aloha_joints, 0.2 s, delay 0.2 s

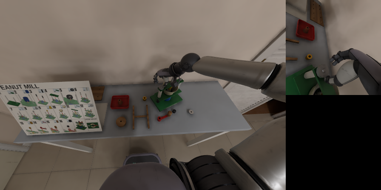R joints 146 53 35 114 -61 -38 -5, 482 -129 178, 0 0 -100, 71 70 0, 36, tips 7 16 104, 20 65 106, 5 65 106, -9 33 55. Torso joints 760. Base. Head -4 54. Camera 125 -8 573, 59 -4 -81, -7 -100 0
[2.556, 0.926, 0.610, 1.987, -1.062, -0.655, -0.081, 0.45, 0.007, 0.016, 0.104, 0.020, 0.065, 0.106, 0.005, 0.065, 0.106, -0.009, 0.033, 0.055, 0.760, 0.000, 0.000, 0.000, -0.066, 0.942]

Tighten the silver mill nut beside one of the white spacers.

[2.613, 0.989, 0.583, 2.067, -1.120, -0.677, -0.033, 0.53, 0.012, 0.011, 0.104, 0.020, 0.065, 0.105, 0.005, 0.065, 0.106, -0.009, 0.034, 0.055, 0.760, 0.000, 0.000, 0.000, -0.066, 0.942]
